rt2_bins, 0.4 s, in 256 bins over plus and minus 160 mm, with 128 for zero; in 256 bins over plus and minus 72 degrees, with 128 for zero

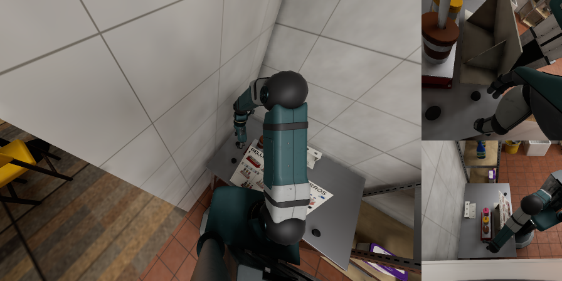R 470 134 195, 20 18 -96, -86 -44 -26, 54, tips 15 13 124, 24 82 126, 6 81 125. Base. Camera 5 190 931, 49 12 -86, 24 -97 0

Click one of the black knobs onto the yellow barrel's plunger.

0 120 127 71 126 133 128 111 128 128 128 128 128 128 128 128 128 128 128 128
